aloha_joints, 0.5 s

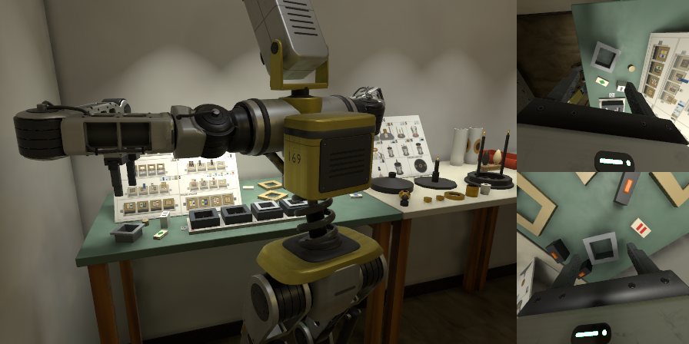R joints 101 52 -118 67 -76 76 -129, 522 -408 87, 0 0 -100, 64 77 0, 84. L joints 131 86 -125 120 95 -94 -85, 335 375 160, -1 0 -100, 87 -49 -1, 84. Torso joints 420. Base. Camera -609 461 429, 85 -45 -26, -48 -88 -2
[2.283, 1.500, -2.185, 2.098, 1.665, -1.635, -1.492, 0.76, 1.766, 0.912, -2.053, 1.175, -1.323, 1.322, -2.247, 0.76, 0.420, 0.000, 0.000, 0.000]

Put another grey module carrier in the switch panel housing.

[2.048, 1.479, -2.234, 2.050, 1.523, -1.387, -1.646, 0.76, 1.706, 0.890, -2.050, 1.096, -1.317, 1.283, -2.301, 0.76, 0.419, 0.000, 0.000, 0.000]
